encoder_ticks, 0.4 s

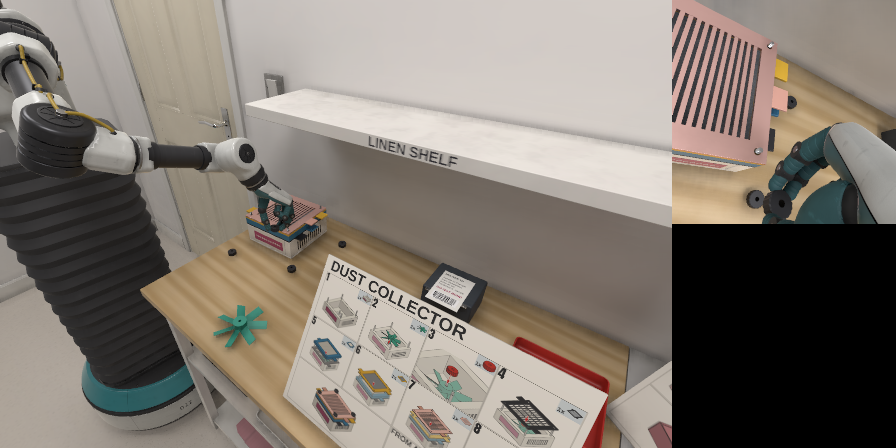R joints -25 73 103 48 -49 33, 355 -538 146, -21 -4 -98, 96 -21 -20, 17, tips 15 31 124, 23 62 125, 6 64 126, -10 43 55, -22 42 50. Torso joints 452. Base. Camera -13 -1216 647, 55 63 -55, 75 -66 -1
1759,2874,3215,2594,1495,2429,17,15,31,124,23,62,125,6,64,126,-10,43,55,-22,42,50,452,0,0,2048

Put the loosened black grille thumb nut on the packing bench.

1735,2896,3228,2584,1512,2462,2,15,47,119,22,56,123,6,53,122,-10,44,55,-22,42,50,452,-34,32,2056
